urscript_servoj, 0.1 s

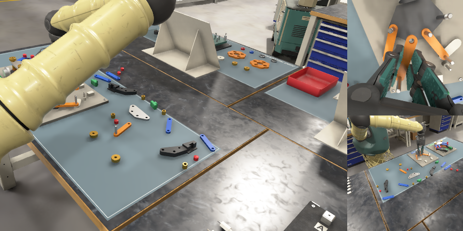R joints 121 28 57 107 -67 -67 -54, 699 -42 87, 0 -1 -100, 86 51 0, 17. Torso joints 562. Base. Camera -188 -677 648, 82 19 -54, 28 -95 9
servoj([2.1049, 0.4829, 0.9903, 1.8616, -1.1772, -1.1739, -0.9459])
rq_move(216)
set_torso([0.562])
set_base([0.000, 0.000, 0.0000])

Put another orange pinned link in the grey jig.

servoj([2.1044, 0.4838, 0.9888, 1.8621, -1.1785, -1.1727, -0.9457])
rq_move(254)
set_base([0.000, 0.000, -0.0001])
